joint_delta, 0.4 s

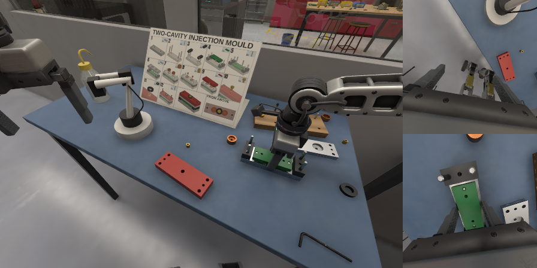R joints 103 57 -115 117 -91 74 -3, 385 -234 873, 0 0 -100, 89 -46 0, 55. L joints 120 62 -95 118 -67 103 -111, 350 250 1070, 0 0 -100, 20 -98 0, 110. Torso joints 378. Base. Camera 121 -5 1253, 70 -5 -71, -6 -100 0

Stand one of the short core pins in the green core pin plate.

R544517535474557560454492 L500499500499500500500500 B500500500
